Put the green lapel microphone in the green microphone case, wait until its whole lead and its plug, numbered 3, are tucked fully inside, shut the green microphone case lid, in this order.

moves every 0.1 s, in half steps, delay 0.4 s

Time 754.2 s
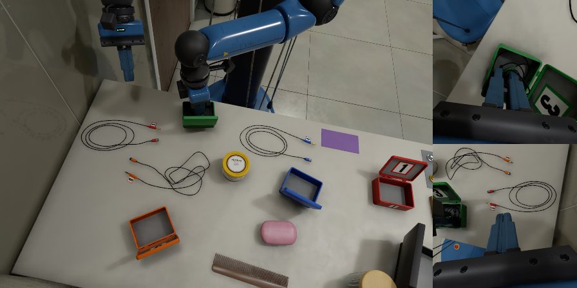C562 R458644369508583444402496481000e498606466 L501670367509600502525500403011e567606402

L506494501484558495500
L507494502485558496500
L505494504485558496500
L505496504482558496500
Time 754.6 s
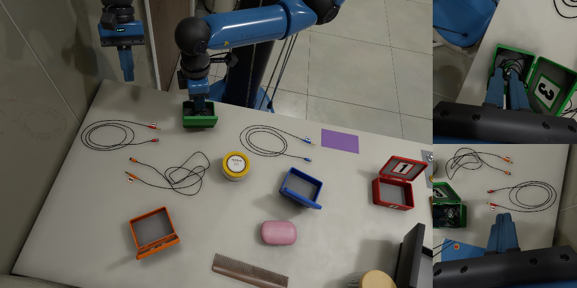C562 R458644369508583444402496481000e498606466 L501665368509599496508495400011e569606404

L504496505482556496500
L505496506485556496500
L504494505485558496500
L504494505485558496500
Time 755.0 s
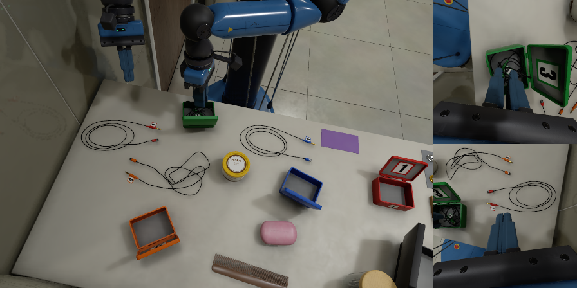C562 R457644369508583444402496481000e498606466 L503664368507598480464484408011e574608408

L505496506485556496500
L502496506485550496500
L501496504488538497500
L501498502494522499500
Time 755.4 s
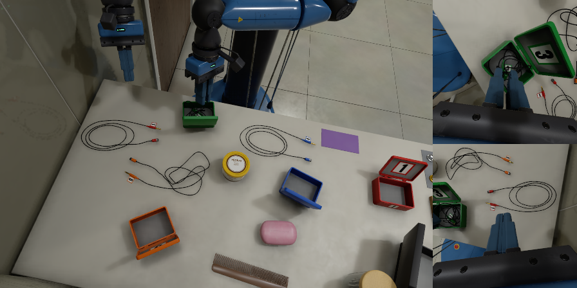C562 R458644369508583444402496481000e498606466 L504662370496594465424474440011e584609412

L501500502
hold
hold
L499486491500500500503
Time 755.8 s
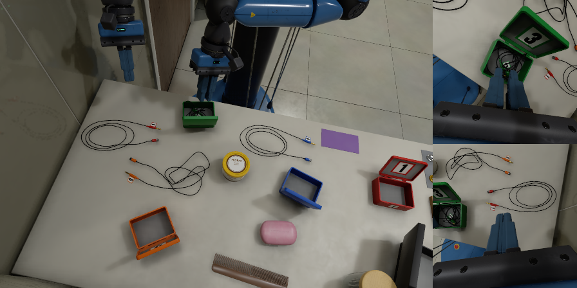C562 R458644369508583444402496481000e498606466 L504662371486590459409472470011e590609413

L500474483500506497500
L497478482506526491500
L495490486511546485504
L495496486513554481500
